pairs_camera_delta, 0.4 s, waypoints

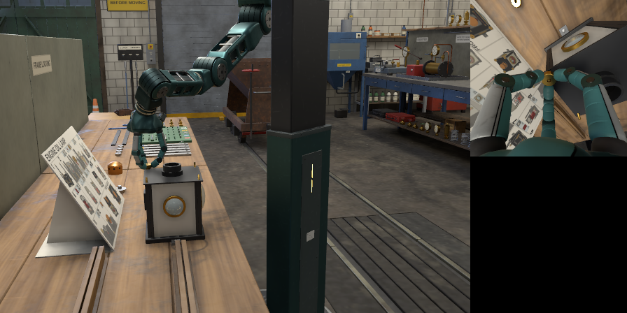R -253 19 1354, 1 97 23, 59 18 -78, 19, tips 0 -17 151, 16 9 151, -15 9 151. Base. Camera 517, -1 -97 -23

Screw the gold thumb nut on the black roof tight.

position x=+0 y=-1 z=-1 rotation rx=-0.1 ry=-5.1 rz=-1.5 grip=+2 thumb thumb_x=+0 thumb_y=-1 thumb_z=+0 index index_x=+1 index_y=+1 index_z=+0 middle middle_x=-1 middle_y=+1 middle_z=+0 | base forward=+0 left=+0 turn_left=+0.0
